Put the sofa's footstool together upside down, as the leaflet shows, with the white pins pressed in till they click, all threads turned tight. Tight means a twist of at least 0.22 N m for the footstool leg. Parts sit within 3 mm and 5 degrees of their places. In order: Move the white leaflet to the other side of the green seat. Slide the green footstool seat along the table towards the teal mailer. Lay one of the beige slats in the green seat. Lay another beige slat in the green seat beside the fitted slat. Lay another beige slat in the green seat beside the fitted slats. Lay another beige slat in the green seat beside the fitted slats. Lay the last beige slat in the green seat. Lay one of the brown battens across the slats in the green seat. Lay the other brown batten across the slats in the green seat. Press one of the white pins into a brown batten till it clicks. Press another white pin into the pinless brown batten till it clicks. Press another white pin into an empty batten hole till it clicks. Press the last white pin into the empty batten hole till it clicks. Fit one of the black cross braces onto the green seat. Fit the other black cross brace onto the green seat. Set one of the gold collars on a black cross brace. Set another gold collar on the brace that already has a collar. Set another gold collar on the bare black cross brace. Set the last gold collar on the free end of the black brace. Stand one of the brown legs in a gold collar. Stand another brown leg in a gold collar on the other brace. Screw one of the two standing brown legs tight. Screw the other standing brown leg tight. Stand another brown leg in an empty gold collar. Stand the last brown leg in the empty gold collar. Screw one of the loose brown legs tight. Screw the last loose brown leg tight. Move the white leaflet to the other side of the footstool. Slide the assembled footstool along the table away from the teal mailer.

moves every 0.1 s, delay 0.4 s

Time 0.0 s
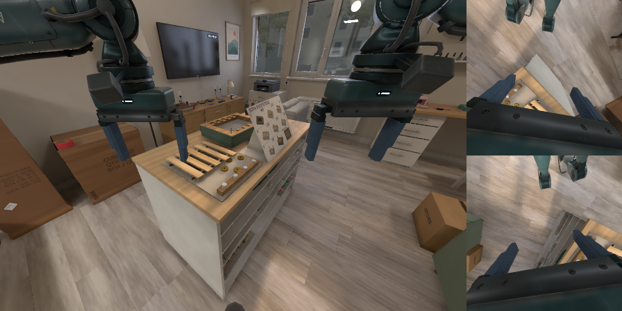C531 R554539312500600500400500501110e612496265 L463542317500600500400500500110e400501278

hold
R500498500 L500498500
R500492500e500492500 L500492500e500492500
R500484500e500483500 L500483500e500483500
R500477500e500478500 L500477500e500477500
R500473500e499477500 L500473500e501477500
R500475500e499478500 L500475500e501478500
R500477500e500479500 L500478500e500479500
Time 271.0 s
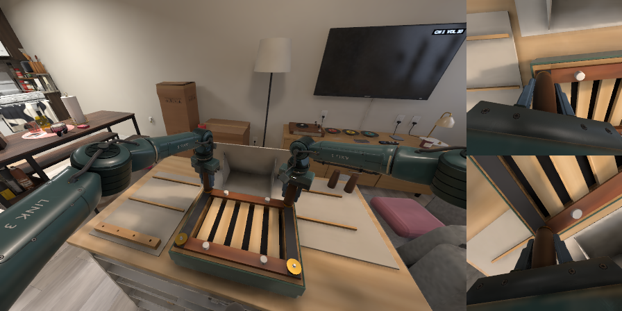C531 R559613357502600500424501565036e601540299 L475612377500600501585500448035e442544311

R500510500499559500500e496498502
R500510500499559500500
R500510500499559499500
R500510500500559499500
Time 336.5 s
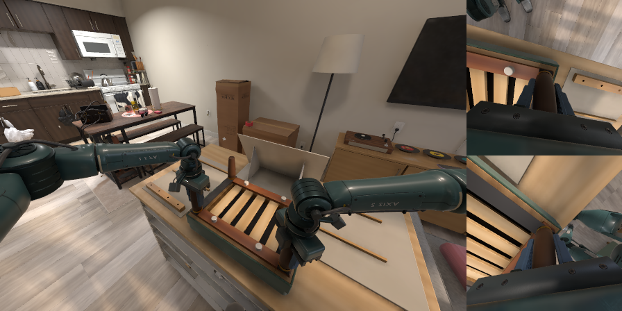C531 R540612304500600500521500402036e612540290 L469611350499600500419499559035e413540303

R500500500499479500500e499495501 L502500501500477500500
R500500500499459501500 L500500500500457500500
R500500500500449501500 L500500499501446500500
R500501500500448500500 L500501499501444500500e499496499
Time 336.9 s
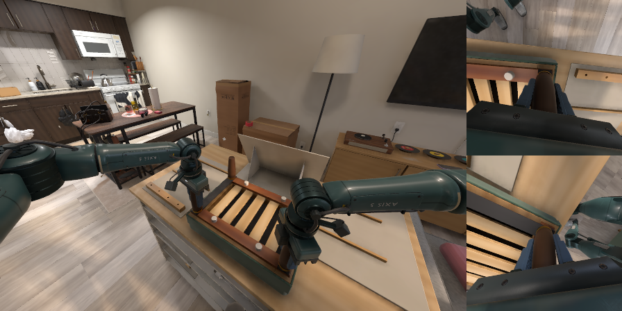C531 R540612304501600500510500401036e612540290 L469611350499600500425499566037e413541303

R500500500500447500500 L500500500500445500500
R500500500500447501500e499497500 L500500500500445500500
R500500500501447501500 L500500500500444500500
R500500500501447501500 L500500500501444500500
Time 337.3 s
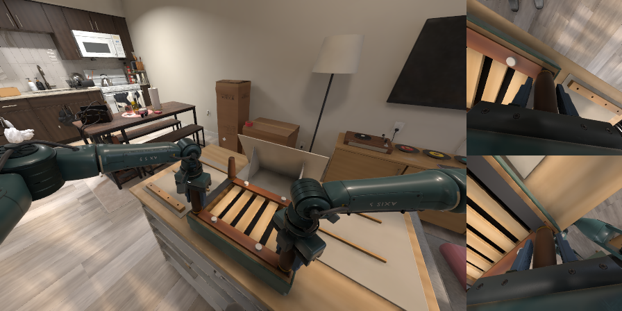C531 R540612304500600499563499422046e612540291 L469611350499600500401499510045e413540303

R500499500501447501500e499496501 L500499501501444500500e501495499
R500500500500448500500 L499500500500444500500
R500500500500447500500 L500500500500444500500
R500501500500447500500 L500501500500444500500
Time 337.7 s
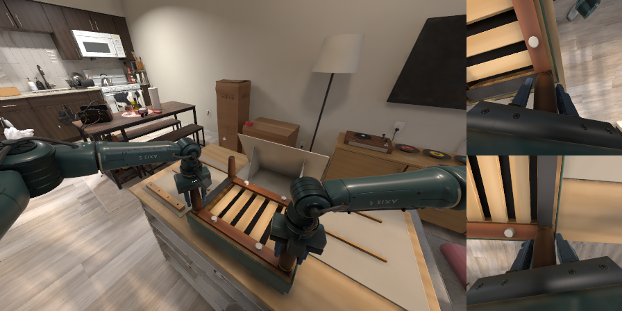C531 R540611304500600499598500478046e611538291 L469610350499600500418499443045e414539303

R500500500501447501500e499496500 L500500500500445500500
R500500500501447501500 L500500500500445501500
R500499500500447501500 L500500500501444501500e502493500
R500500500500447501500 L500500500501444500500
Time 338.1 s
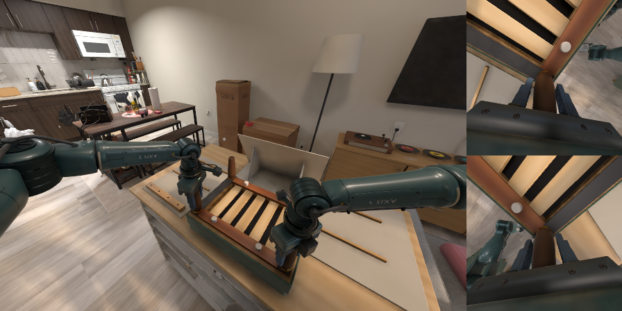C531 R540612304501600499585500552046e611538291 L469611350499600500485500401045e414538303

R500500500501448501500 L500499500501444500500
R500500500501448500500 L500500500500444500500
R500500500500447500500e499496501 L500500500500444500500
R500500500500447500500 L500500500500445500500
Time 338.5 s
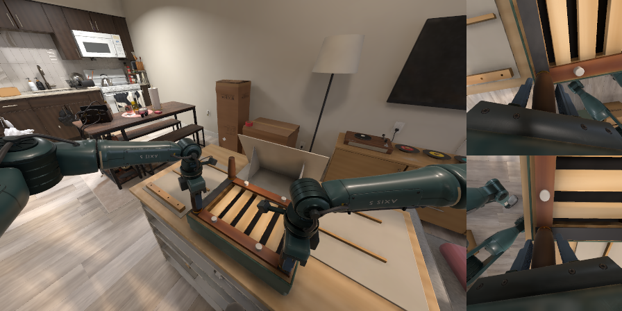C531 R540612304500600499525501597046e611537291 L469611350499600500561500421045e415537304

R500500500500447501500 L500500500500445500500e502494500
R500500500500447501500 L500500500500444501500
R500500500501447501500e499497500 L500500500501444501500
R500500500501454500484 L500500500501452500484
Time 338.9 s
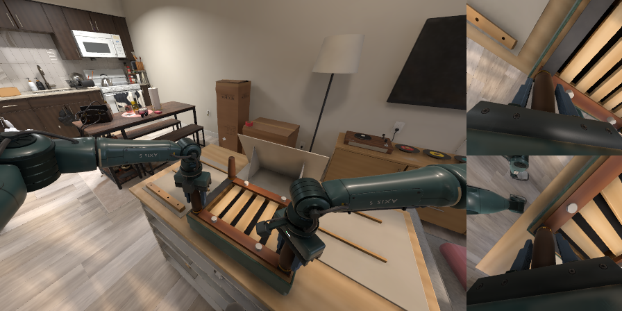C531 R540612304500600499451501587046e611537291 L469611350499600500599501490045e415535303

R500500500500490500500 L500500500500489500500
R500500500499529500500 L500500500499530500500
R500500500499549500500 L501500500499552500500
R500500500500552499500e498500501 L501500500500556500500
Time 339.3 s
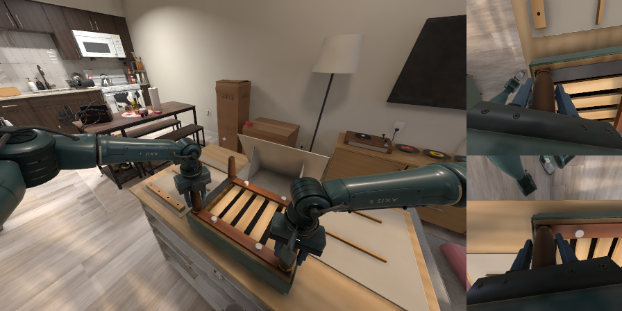C531 R540612304500600499404500528046e611536291 L469611350499600500576501565045e416533304

R500500500500553499500 L501500501500557500500
R500500500499553499500 L501500501499557500500
R500500500499553500500e499501501 L501500501499557500500e500502499
R499500500499553500500 L501500501500557499500
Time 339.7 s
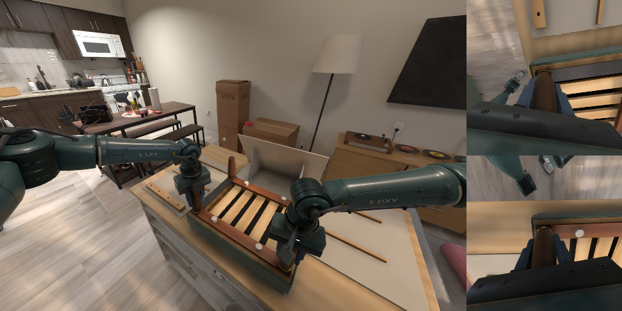C531 R540612304500600499412500547036e611537291 L469611350499600500588501548035e415534303

R500500500499553499500 L501500501500557499500
R500500500499553500500 L501500501500557499500
R500500501499553500500e499500500 L501500501499557499500
R500500501499553500500 L501500501499557499500e500501500
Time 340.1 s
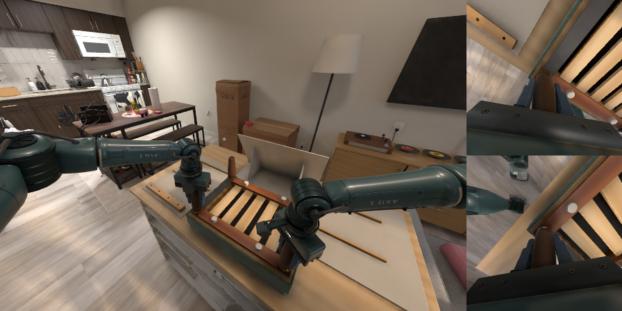C531 R540612304500600500479500598036e611537291 L469611350498600499592501460035e415536304

R500500501498553500500 L502500500499557499500
R500500501499553500500 L502500500499557499500
R500500501499553500500 L502500500498557499500
R500500501499553500500 L501500500498557499500
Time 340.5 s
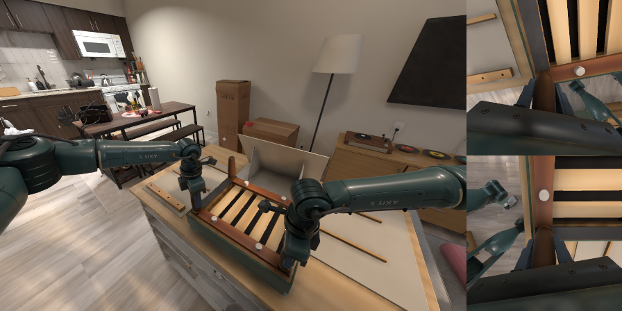C531 R540611304500600500552500585036e611537291 L469611351498600500534501406035e414537304

R500500501500553500500e499501500 L501500500499557500500
R500500501500553500500 L501500500499557500500
R500500501500553499500 L501500500499556500500
R500500501500553499500e499501501 L501500500499556500500e502500501
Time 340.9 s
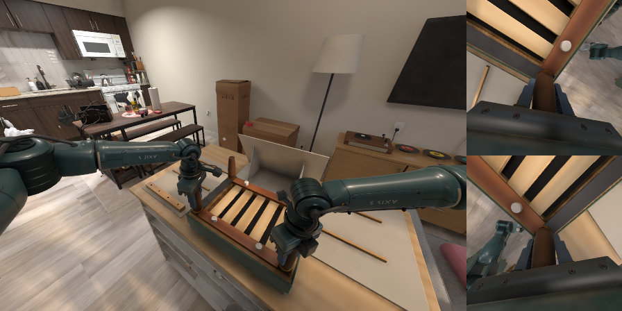C531 R540612304500600499597500525036e612539291 L469611351499600500455500411035e414538303

R500500501499553499500 L501500500499556500500
R500500501499553499500 L501500500499556500500
R500500501499553499500e499500501 L501500500500556500500
R500500501499550499500 L501500500500553500500
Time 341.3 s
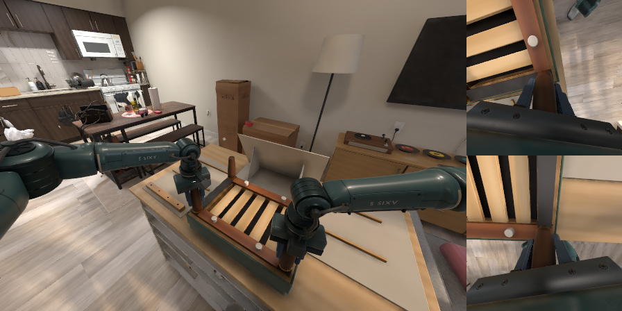C531 R540612304500600499591500459036e612539290 L469611351499600500408500462035e413540303

R500500501499532499500 L501500500500534500500
hold
R500500501500502500500 L501500500500502500500
hold
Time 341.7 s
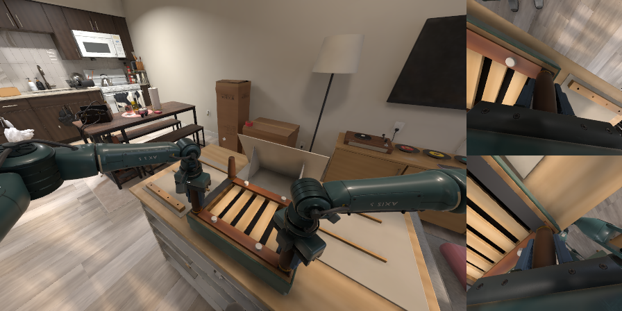C531 R540612304500600499537500407036e612540290 L469611351499600500409499541035e413540303

hold
R500500501500478500510 L501500500500477500510
R500500501500457500500 L501500500500454500500
R500501500500447500500e499497501 L501500500500444500500
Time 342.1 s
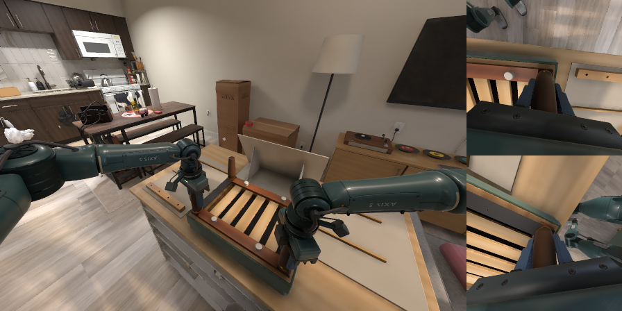C531 R540612304500600499509499400036e612540290 L469611351499600500425499566035e413541303

R500500499500447501500 L500500500500444501500e500495499
R500500499500447501500 L499500500500444501500
R500500500501447501500 L500500500501444500500
R500500500501447501500e499497500 L500500500501444500500
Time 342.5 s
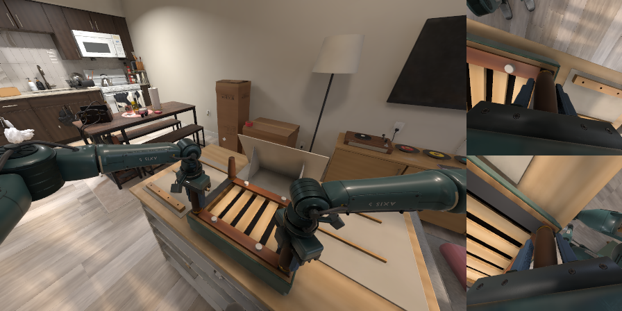C531 R540612304500600499538499408046e612540291 L469611350499600500408500540045e413541303

R500500500500447500500 L499500500500444500500
R500500500500447500500 L500500500500444500500
R500500500500448501500 L500500500500445500500e501495500
R500500500501448501500 L500500500501445500500
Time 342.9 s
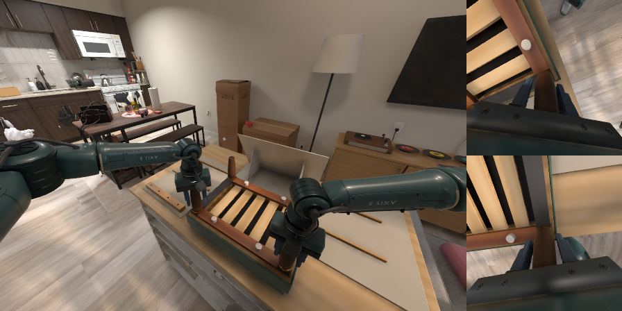C531 R540612304500600499595500469046e611539291 L469611350499600500412499452045e414539303

R500500500501447501500e499496500 L500500500501444500500
R500500500501447500500 L499500500500444500500
R500500500500447500500 L500499500500444500500
R500500500500447501500 L500500500500444501500
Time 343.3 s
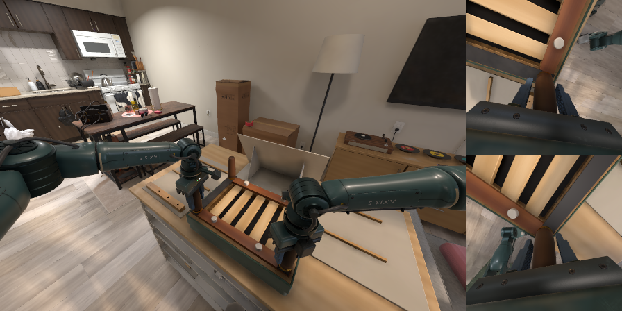C531 R540612304500600499594500535046e611538291 L469611350499600499465499406045e414538303

R500500500500447501500e500497500 L500500500500444501500e503495501
R500500500501447501500 L500500500501444500500
R500500500501447500500 L500500500501445500500
R500500500500447500500 L500501500500445500500
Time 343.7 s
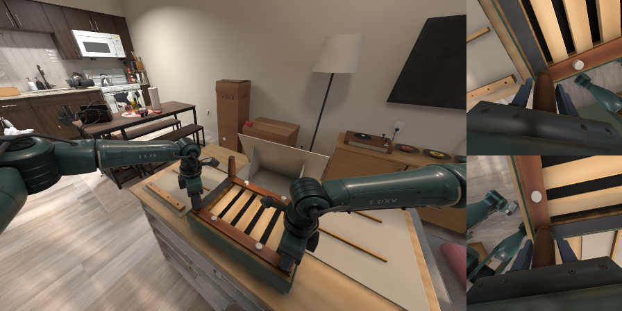C531 R540612304501600499543500590046e611537291 L469611350499600500544500410045e414537303

R500500500500447501500e499496500 L500500500500444500500e503495501
R500500500500448501500 L500500500500444500500
R500500500501447501500 L500499500501444501500
R500500500501447500500 L500500500500444501500
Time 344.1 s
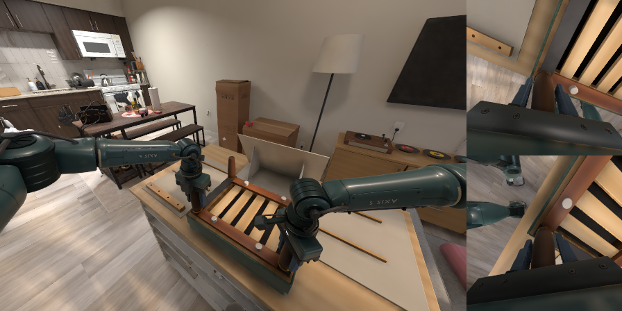C531 R540612304500600500468501595046e611537291 L469611350499600500595501470045e415536303

R500500500500454500485 L500500500500452500484
R500500500500490500500e500497500 L500500500500489500500
R500500500500529500500 L500500500500530500500
R500500500500549500500 L501500501500552499500e499502500
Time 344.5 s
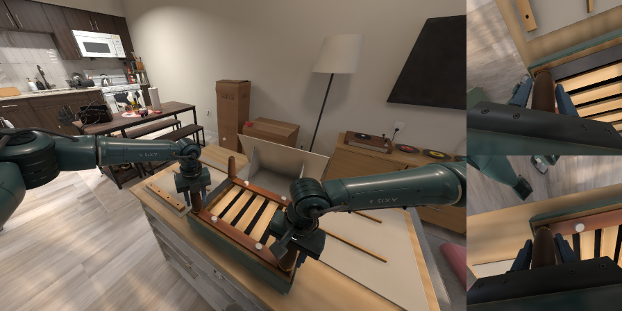C531 R540612304500600499411500546046e611536291 L469611351499600500588501548045e415534304

R500500500499553500500 L501500501500556499500
R499500500499553499494 L501500501500556499500
R499500500499553499500 L501500501500556499500
R499500500499553499500e499499501 L501500501500556499500
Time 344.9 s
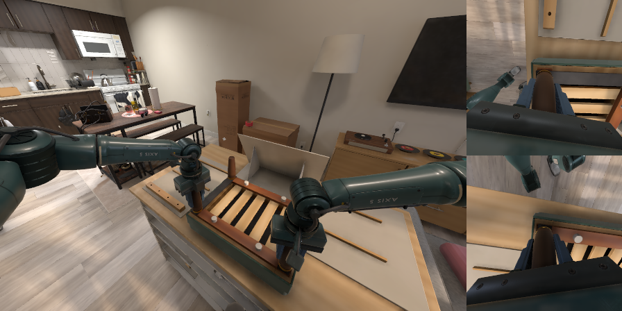C531 R540612304500600499404501530036e611536291 L469611350499600500577501564035e416534304

R499500500499553500500 L501500501500557499500
R499500500499553500500 L501500501500557499500e499503500
R499500500499553500500 L501500501499556499500
R499500501499553500500 L501500501499556499500
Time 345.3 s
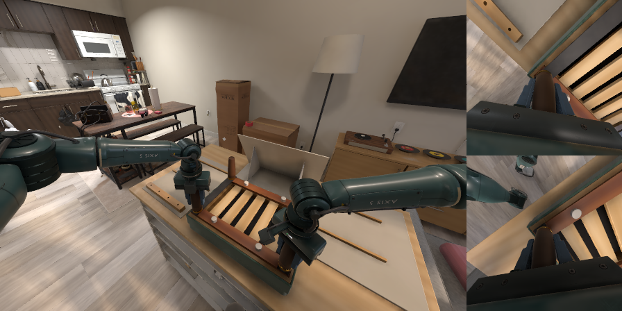C531 R540612304500600500460500592036e611537291 L469611350498600500598501479035e415536304

R499500501499553500500e501502500 L502500501499556499500
R499500501499553500500 L502500500499556499500
R499500501499553500500e500500500 L502500500499556499500e499501500
R499500501499553500500 L502500500498557499500
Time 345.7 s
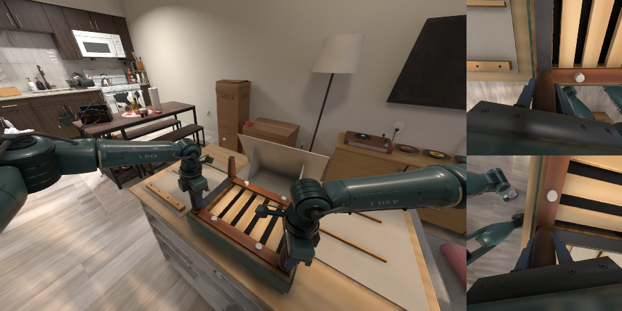C531 R540612304500600500526500597036e611537291 L468611350498600500560501420035e414537304

R499500501499553501500 L502500500498557499500
R500500501500553501500e502501498 L501500500498556499500
R500500501500553500500 L501500500499556500500
R500500501500553500500 L501500500499556500500
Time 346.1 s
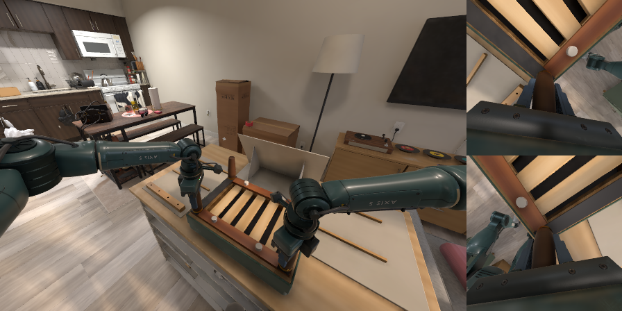C531 R540612304501600499590499543036e611538291 L469611350498600501474501403035e414538303

R500500501500553500500 L501500500499556500500e503500502
R500500501500553499500 L501500500499556500500
R500500501499553499500 L501500500499556500500
R500500501499553499500e499500501 L501500500499556500500
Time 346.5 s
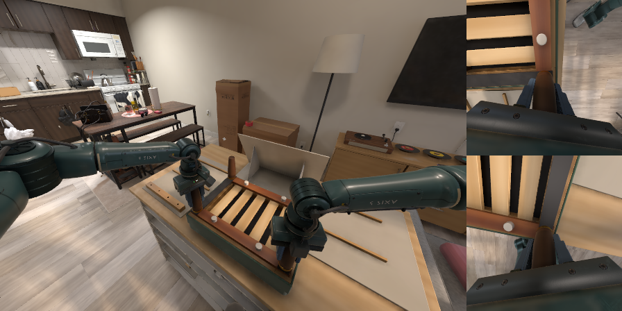C531 R540612304501600499597499477036e611538291 L469611351499600501417500444035e413539303

R500500501499549499500 L501500500500553500500
R500500501499532499500 L501500500500534500500
L501500500500513500500
hold
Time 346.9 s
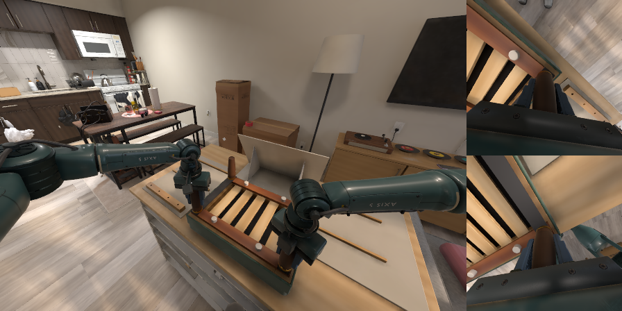C531 R540612304500600500554500416036e612541291 L469611351499600500402500521035e413540303

hold
R500500501500478500510 L501500500500477500510
R500500501500457501509 L501500500500455500500
R500500499499448500500e499496500 L501500500501444500500e500496501
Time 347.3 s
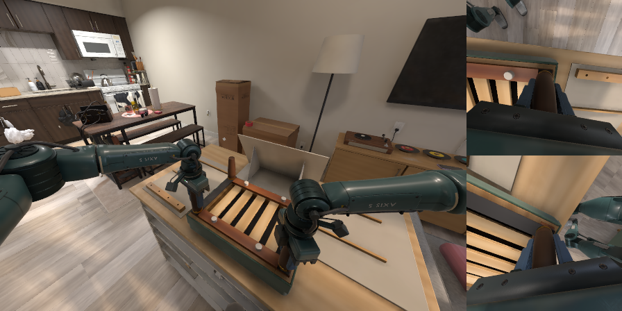C531 R540612304500600500510500400036e612541291 L469612351499600500425499566035e413541303

R501500499500447500500 L500500500501444501500
R500500500501447500500 L499500500500444500500
R500500500500447501500e500496500 L499500500500444500500
R500500500500447501500 L499500500500444500500
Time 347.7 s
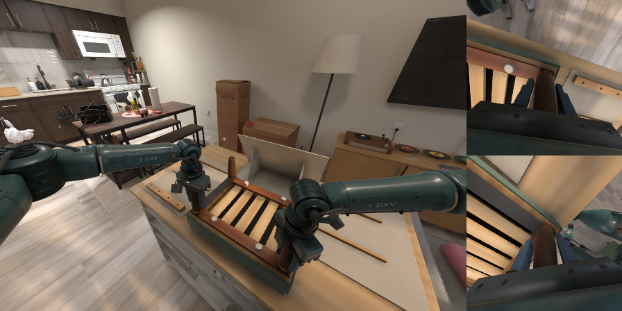C531 R540612304500600500538500408045e612541290 L469612350499600499408500540045e413541303

R500500500501447501500 L500500500500444500500
R500500500501447500500 L500500500500444500500
R500500500500447500500 L500500500501445500500e501494500
R500500500500448500500e498496501 L500500500501445501500
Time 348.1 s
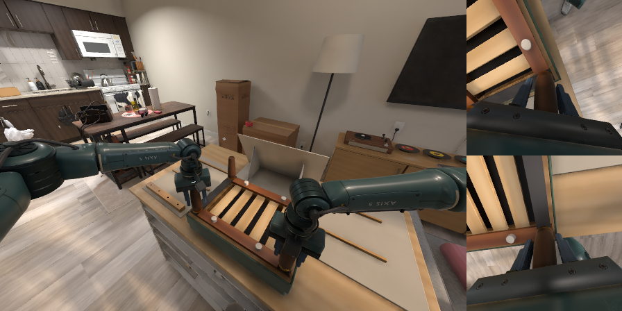C531 R540612304500600499592499460045e611539291 L469611350499600500408499461045e414540303

R500500500500448501500 L500500500500444500500
R500499500500447501500 L500500500500444500500
R500500500501447501500e499497500 L500500500501444500500
R500500500501447501500 L500500500501444500500
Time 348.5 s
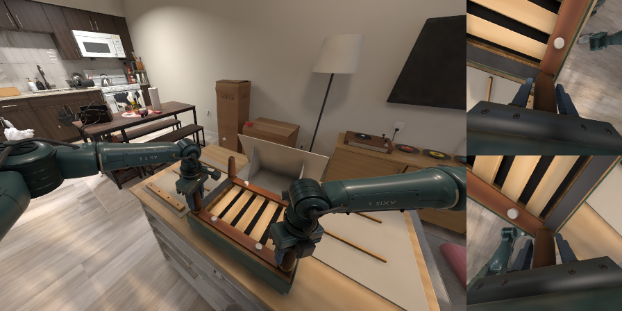C531 R540612304500600499593500535045e611539291 L469611350499600500465500406045e414539303

R500500500501447501500 L500500500500444500500
R500500500500447500500 L499500500500444500500
R500500500500447500500e499497501 L500500500500445501500
R500500500500447501500 L500500500500445501500
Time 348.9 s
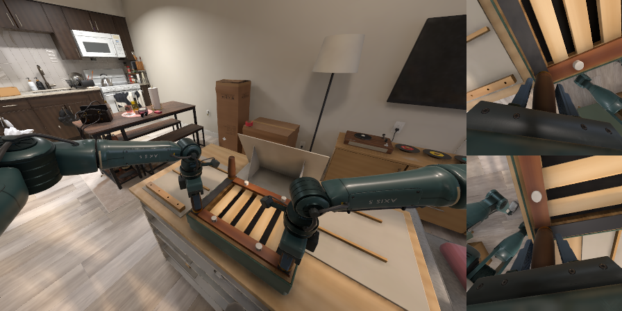C531 R540612304500600499543501590045e611537291 L469611350499600500544500410045e414537303

R500500500500447501500 L501500500500444500500
R500500500501448501500 L500500500501444500500e502493500
R500500500501448500500e498496501 L500500500501444500500
R500500500501447500500 L500499500501444500500
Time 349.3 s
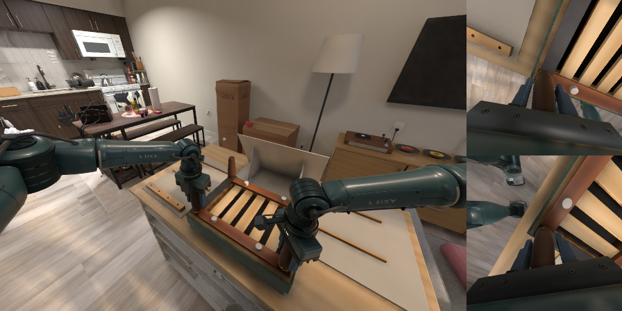C531 R540612304500600499468501595045e611537291 L469611350499600500595501470045e415536303

R500500500500454500485 L500500499500452500484
R500500500500490500500 L500500500500489500500
R500500500500528500500 L500500500499530500500
R500500500499549500500e499500500 L500500501499552500500
